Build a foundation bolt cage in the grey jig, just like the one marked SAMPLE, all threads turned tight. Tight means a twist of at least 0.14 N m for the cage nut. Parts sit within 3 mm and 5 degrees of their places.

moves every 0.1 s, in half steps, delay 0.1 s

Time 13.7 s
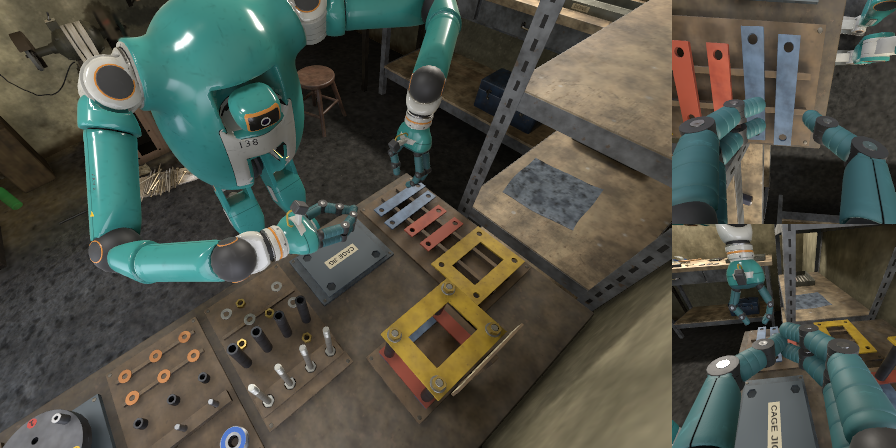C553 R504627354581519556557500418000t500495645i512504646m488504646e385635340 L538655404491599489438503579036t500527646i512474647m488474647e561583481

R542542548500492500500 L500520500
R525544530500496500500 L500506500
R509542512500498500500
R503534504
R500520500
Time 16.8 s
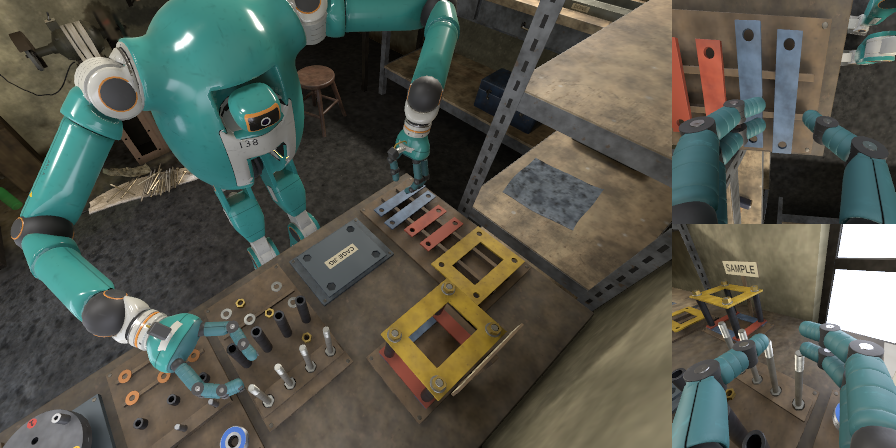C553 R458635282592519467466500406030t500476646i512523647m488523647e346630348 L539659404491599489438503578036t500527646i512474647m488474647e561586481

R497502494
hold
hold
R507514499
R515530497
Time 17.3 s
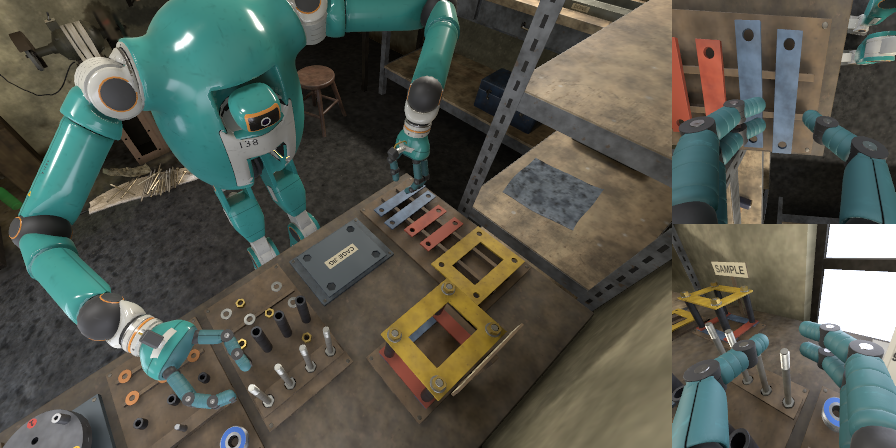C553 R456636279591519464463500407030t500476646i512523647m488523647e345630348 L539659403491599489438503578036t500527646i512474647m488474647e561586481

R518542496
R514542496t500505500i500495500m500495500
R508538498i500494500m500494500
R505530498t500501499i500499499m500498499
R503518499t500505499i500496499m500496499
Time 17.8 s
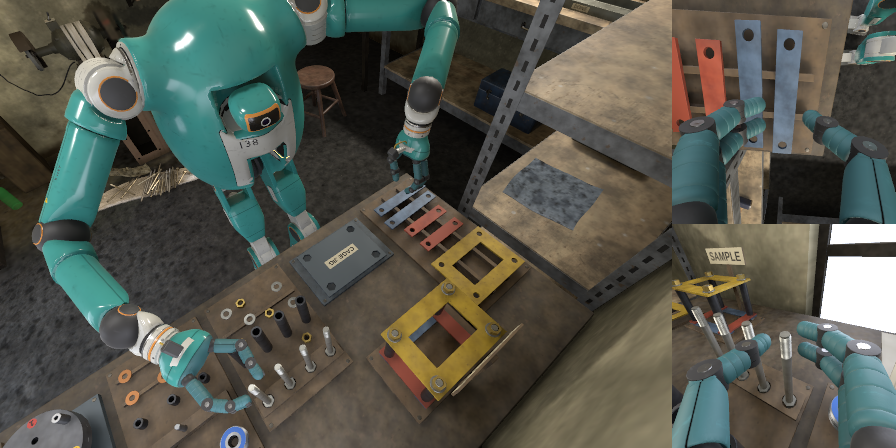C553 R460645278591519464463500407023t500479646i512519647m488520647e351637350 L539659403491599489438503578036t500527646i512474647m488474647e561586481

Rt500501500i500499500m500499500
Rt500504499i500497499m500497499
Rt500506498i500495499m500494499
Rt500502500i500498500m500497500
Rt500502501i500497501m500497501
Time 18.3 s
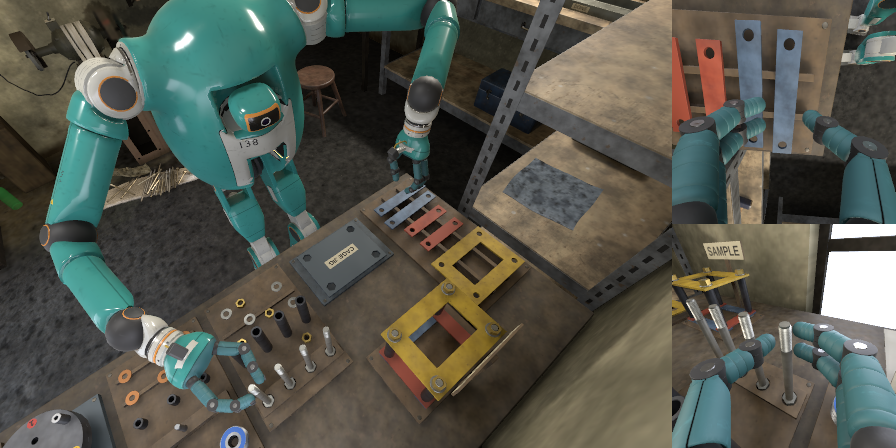C553 R460648278591519464463500407015t500484644i512516646m488516646e352638351 L539659403491599489438503578036t500527646i512474647m488474647e561586481

Rt500501502i500497501m500497501
Rt500503501i500496500m500496500
Rt500504500i500495500m500495500
Rt500500499i500498500m500499500
Rt500504498i500498499m500497499
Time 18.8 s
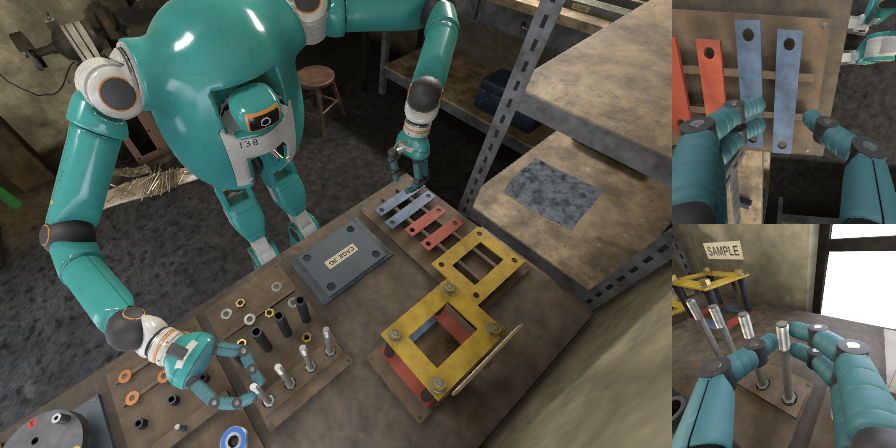C553 R460648278591519464463500407009t500486646i512512647m488512647e352638351 L539659403491599489438503578036t500527646i512474647m488474647e561586481

Rt500508496i500495497m500494497
R501498498t500511496i500493497m500492497
R501484498
R500464500m500493497e482468483
R494444506500498500500e472456480
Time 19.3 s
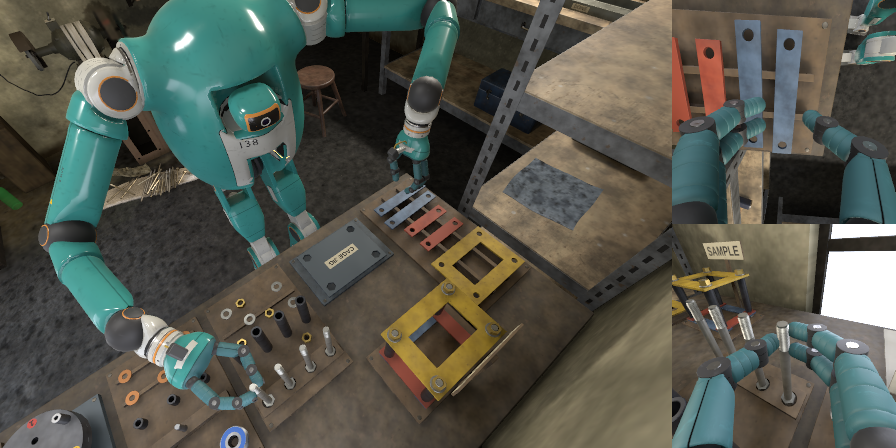C553 R460647278591519464463500407007t500488645i512511646m488511647e352637350 L539659403491599489438503578036t500527646i512474647m488474647e561586481

R489432512500496500500
R484418521500492500500
R483410530500488500500
R495418545500478500500
R513436562500470500500
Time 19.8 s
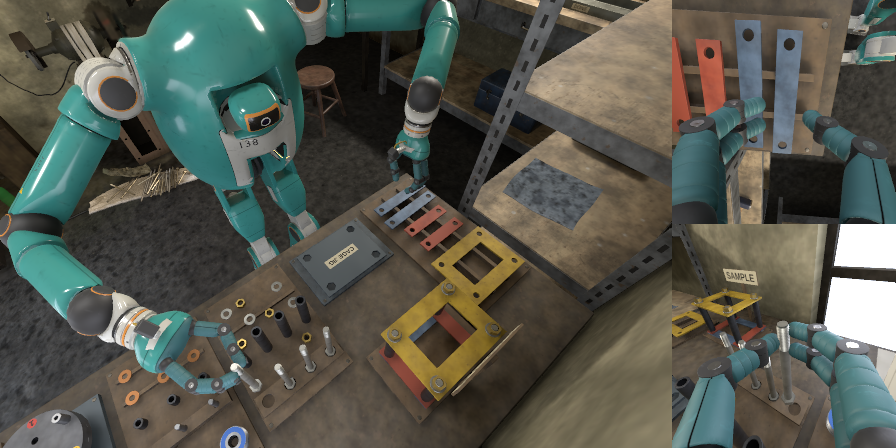C553 R457627283593519469468500405007t500488645i512511646m488511647e344624346 L539659403491599489438503578036t500527646i512474647m488474647e561586481

R534462574501464498500
R550486578501462498500
R558498581498460499500
R559498583498460499500
R557500582500460500500
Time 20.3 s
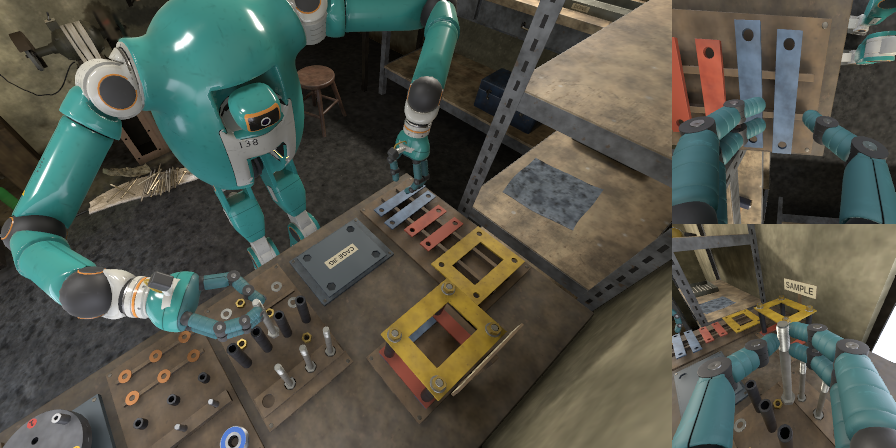C553 R467618303598519501501500400007t500488645i512511646m488512647e349626343 L539659403491599489438503578036t500527646i512474647m488474647e561586481

R557500582500460500500
R557500582500460500500
R560502582500462500500
R561510580500468500500e565506486
R562520578500474500500
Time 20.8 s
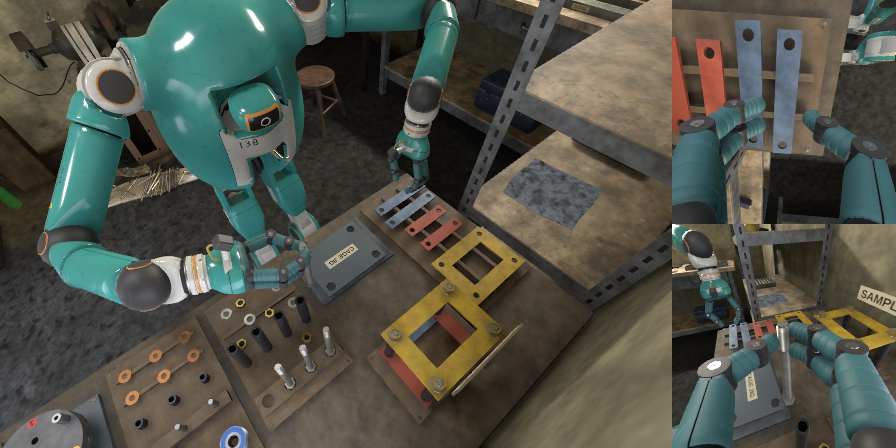C553 R483618327591519536537500407007t500488645i512511646m488512647e367630339 L539659403491599489438503578036t500527646i512474647m488474647e561586481

R562530574500480500500
R564536570500486500500
R564538570500488500500
R564538570500488500500
R563538567500488500500
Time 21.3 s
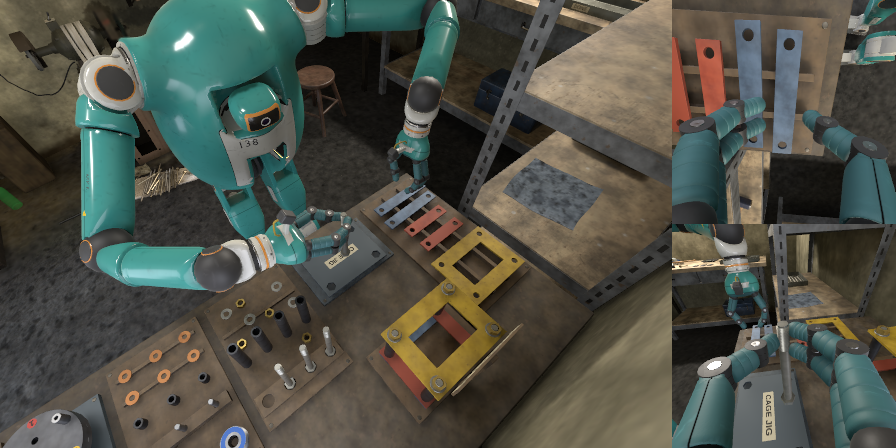C553 R500626348583519553554500416007t500488645i512511646m488511647e383635340 L539659403491599489438503578036t500527646i512474647m488474647e561586481

R559538563500488500500
R543540547499492502500
R525542530499496502500
R511540513500498500500
R503534504
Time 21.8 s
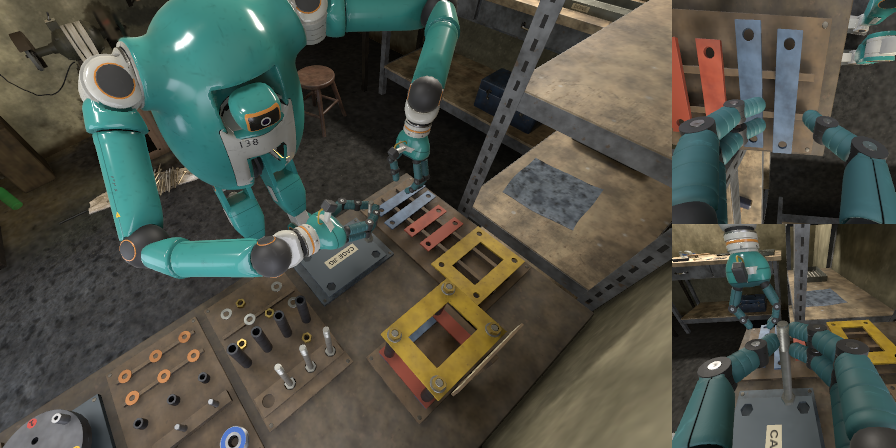C553 R513637362578519560561500421007t500488645i512511646m488511647e396640345 L539659403491599489438503578036t500527646i512474647m488474647e561586481

R500518500
hold
hold
R503502490500504500500
R506506481500506500500
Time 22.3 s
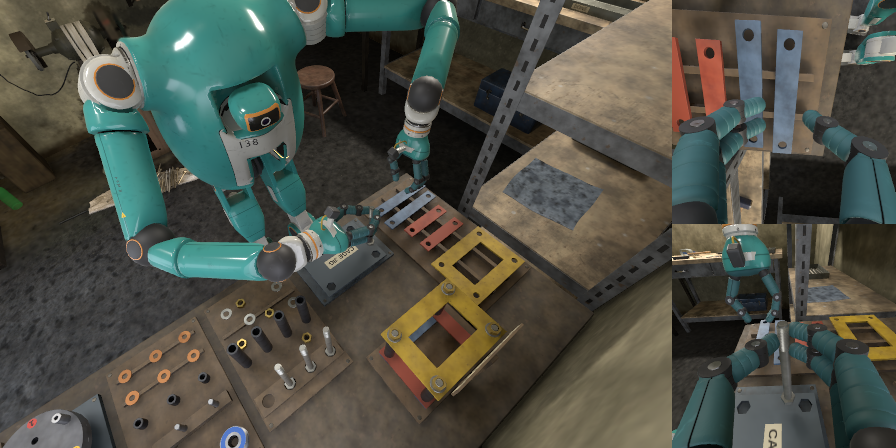C553 R513642363577519560561500421007t500488645i512511646m488511647e397642347 L539659403491599489438503578036t500527646i512474647m488474647e561586481

R511508476499508502500
R512508475499510502500
R510510483500508500500
R507510492
R504506497500502500500
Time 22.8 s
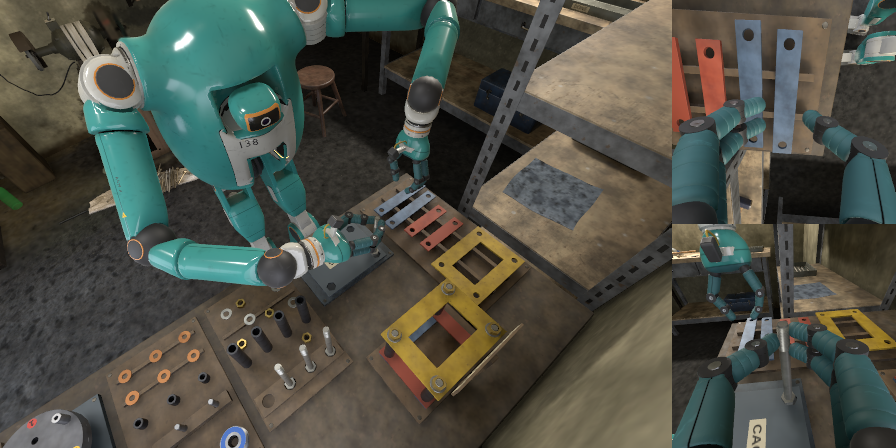C553 R516644357581520555556500417007t500488645i512511646m488511647e398642347 L539659403491599489438503578036t500527646i512474647m488474647e561586481

Rt500508497i500492497m500492497
hold
hold
R501502503
R501504503
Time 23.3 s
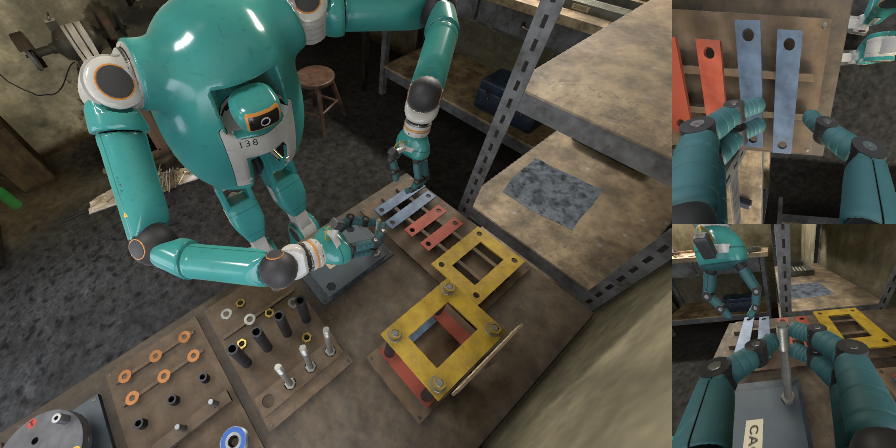C553 R517645357582520554555500416007t500487645i512511646m488511647e398643347 L539659403491599489438503578036t500527646i512474647m488474647e561586481

R501506503
R502506501
R502506501
R500506500
hold
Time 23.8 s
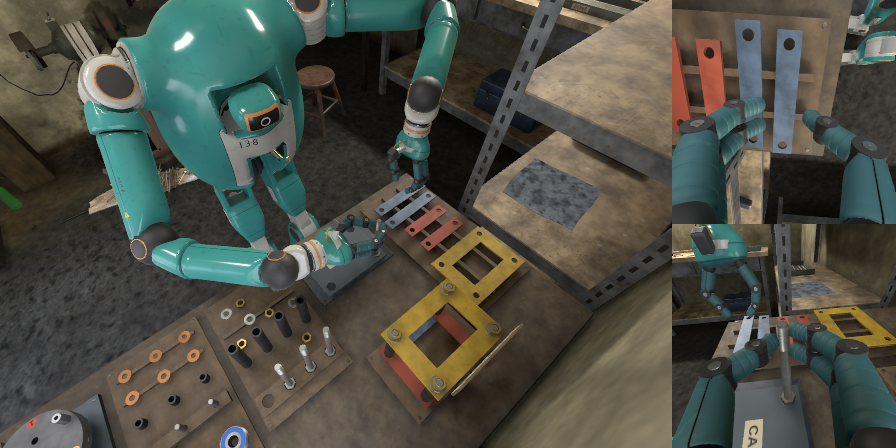C553 R517647357582520554555500416007t500487645i512511646m488511647e398643348 L539659403491599489438503578036t500527646i512474647m488474647e561586481

hold
R500500500
hold
Rt500506498i500494498m500494498
R500502500t500502499i500498499m500498499
R500504500t500499500i500501500m500501500
Rt500498500i500502500m500502500
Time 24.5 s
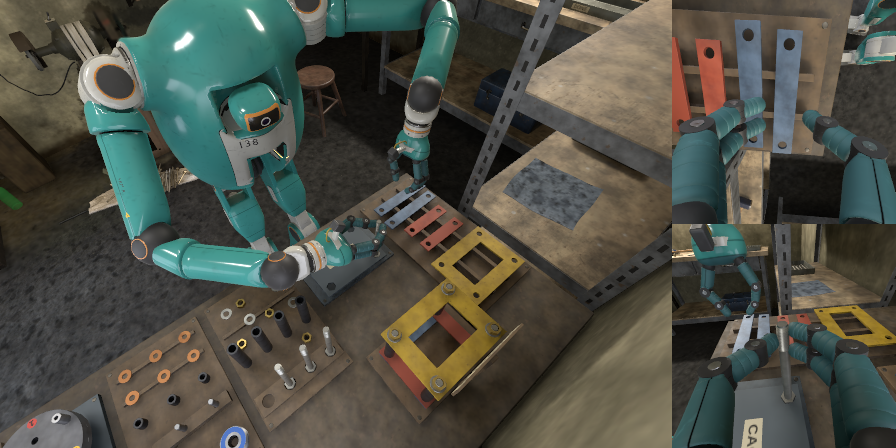C553 R517648357582520554555500416007t500487646i512511646m488511647e398643348 L539659403491599489438503578036t500527646i512474647m488474647e561586481

Rt500497500i500503500m500503500
Rt500496500i500504500m500504500
Rt500496500i500505500m500505500
hold
hold
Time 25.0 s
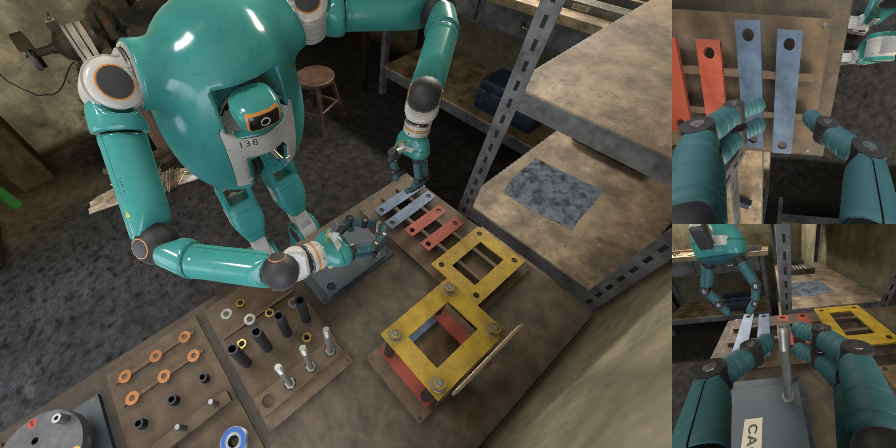C553 R517648357582520554555500416017t500482646i512516647m488516647e398644348 L539659403491599489438503578036t500527646i512474647m488474647e561586481

hold
R500498500t500496500i500504500m500504500
R497484498t500495500i500505500m500505500e495490488
R493466496
R487442490
R479430479500504500500
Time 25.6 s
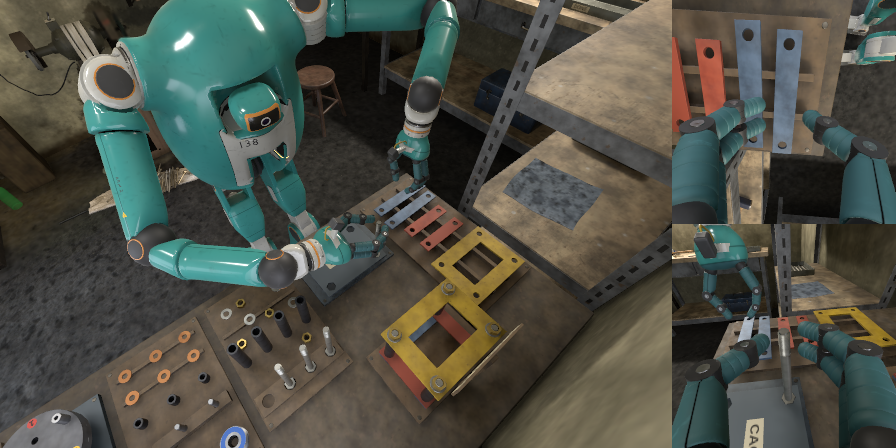C553 R516644357582520554555500417028t500477646i512522647m488522647e397642346 L539659403491599489438503578036t500527646i512474647m488474647e561586481

R462448453500516500500
R446480429500528500500
R437498419501534498500
R438502418501534498500
R440504418500534500500e423492503
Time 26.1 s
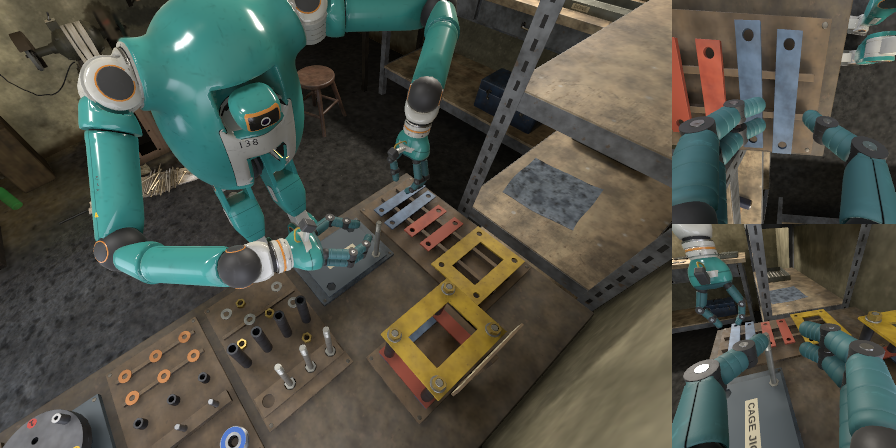C553 R505634342590520538539500408030t500476646i512523647m488523647e383638342 L539659403491599489438503578036t500527646i512474647m488474647e561586481

R441502417500534500500e427488503
R441502417500534500500e434488507
R440504418501536498500e438488509
R440504418501536498500e442486509
R440504418500534500500
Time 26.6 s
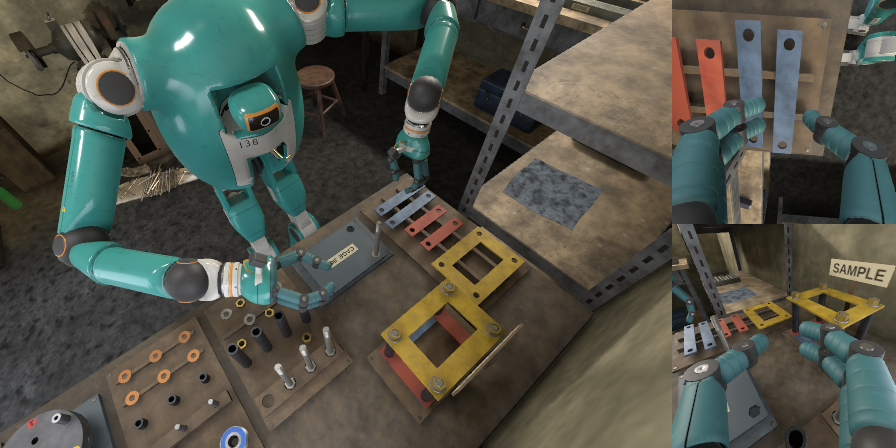C553 R489635319598519507507500400030t500476646i512523647m488523647e364635343 L539659403491599489438503578036t500527646i512474647m488474647e561586481

R441502417500534500500
R442504419500534500500
R444502423500534500500
R449502428500530500500
R460502444500524500500
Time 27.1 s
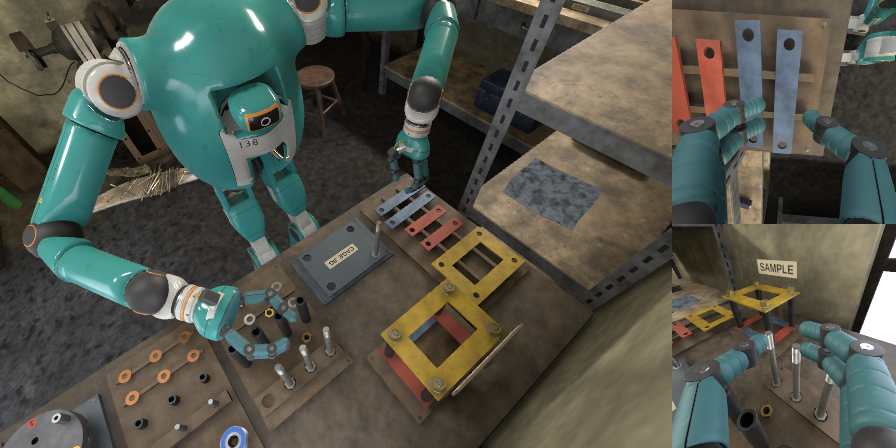C553 R473635296595519475475500403030t500476646i512523647m488523647e352631345 L539659403491599489438503578036t500527646i512474647m488474647e561586481

R473502462500516500500
R486502481500508500500
hold
hold
hold
